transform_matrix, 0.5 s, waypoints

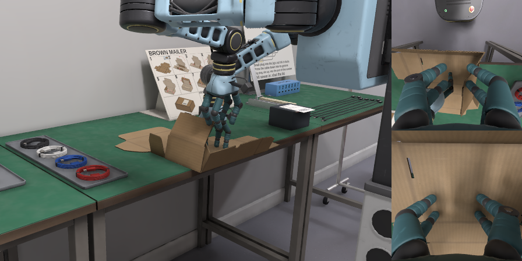R 477 -40 17, -2 0 -100, 2 100 0, 70, tips 18 -44 131, 19 43 131, -19 43 131, -19 -43 131. L 374 45 139, 9 -10 -99, 3 100 -9, 35, tips 18 25 131, 19 -25 131, -19 -25 131, -19 26 131. Base. Camera -353 907 426, 66 -70 -27, -72 -69 3
right matrix: -1.000 0.015 -0.019 0.477 0.015 1.000 0.001 -0.040 0.019 0.000 -1.000 0.017; gripper: 0.070; thumb: 0.018 -0.044 0.131; index: 0.019 0.043 0.131; middle: -0.019 0.043 0.131; ring: -0.019 -0.043 0.131
left matrix: -0.995 0.031 0.095 0.374 0.021 0.995 -0.096 0.045 -0.097 -0.093 -0.991 0.139; gripper: 0.035; thumb: 0.018 0.025 0.131; index: 0.019 -0.025 0.131; middle: -0.019 -0.025 0.131; ring: -0.019 0.026 0.131
base: 0.000 0.000 0.000

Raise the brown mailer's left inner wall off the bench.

right matrix: -0.999 0.010 -0.036 0.476 0.010 1.000 0.001 -0.042 0.036 0.000 -0.999 0.008; gripper: 0.071; middle: -0.019 0.040 0.132; ring: -0.019 -0.041 0.132
left matrix: -0.996 0.031 0.085 0.377 0.015 0.983 -0.184 0.107 -0.090 -0.182 -0.979 0.151; ring: -0.019 0.023 0.130
